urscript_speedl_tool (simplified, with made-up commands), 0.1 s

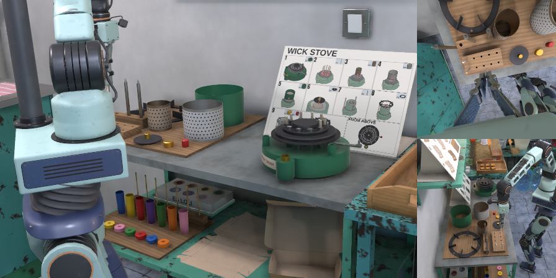R -344 352 1727, 0 100 1, 82 1 -57, 5. Base. Camera 1408, -2 31 95, 100 5 0

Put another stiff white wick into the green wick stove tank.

speedl(in_tool([0.010, 0.237, -0.016, -0.01, -0.03, 0.04]), a=5)
rq_move(255)
set_base([0.000, 0.000, 0.00])
